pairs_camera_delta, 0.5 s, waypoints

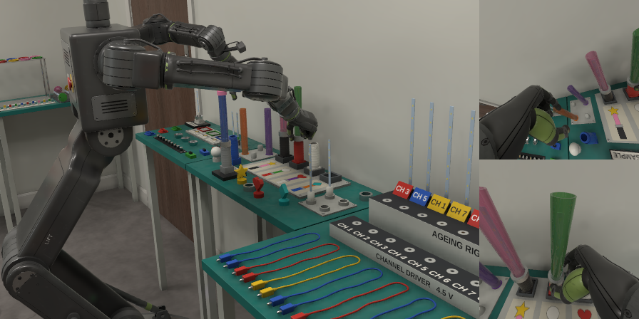R 188 -74 1795, -11 65 75, 96 -13 25, 17, tips 15 25 124, 15 70 125, 6 44 71, -9 40 63, -21 39 57. L -1 -215 1864, 6 95 31, -61 27 -74, 20, tips 15 -22 124, 15 -72 125, 7 -44 74, -10 -40 66, -21 -39 60. Base. Camera 1352, -6 -95 -31

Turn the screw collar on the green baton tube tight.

R: position x=-2 y=-1 z=+1 rotation rx=+2.7 ry=+44.9 rz=+13.8 grip=-15 thumb thumb_x=+1 thumb_y=+5 thumb_z=-1 index index_x=+1 index_y=-5 index_z=-1 middle middle_x=+0 middle_y=+0 middle_z=-3 ring ring_x=-1 ring_y=+0 ring_z=-3 little little_x=+1 little_y=+1 little_z=-3 | L: position x=+0 y=+0 z=+1 grip=-1 thumb thumb_x=+0 thumb_y=+0 thumb_z=+0 index index_x=+0 index_y=+1 index_z=+0 middle middle_x=+0 middle_y=+0 middle_z=+0 ring ring_x=+0 ring_y=+0 ring_z=+0 little little_x=+0 little_y=+0 little_z=+0 | base forward=+0 left=+0 turn_left=+0.0
